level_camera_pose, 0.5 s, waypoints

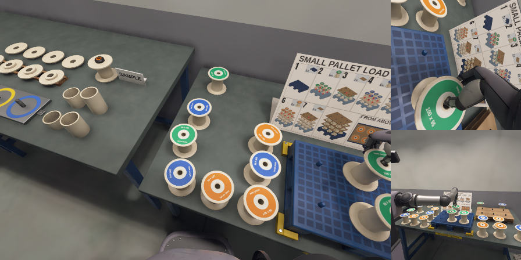R 523 479 235, 14 95 -30, -17 32 93, 18, tips 11 14 104, 18 47 105, 3 43 105, -10 43 102. Base. Camera 635, 0 82 57, 100 0 0
R631620309514595470483532593018t500500500i500500500m500500500r500500500 B500500500

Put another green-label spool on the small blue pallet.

R631620310514594470483532593027t500495500i500505500m500505500r500505500
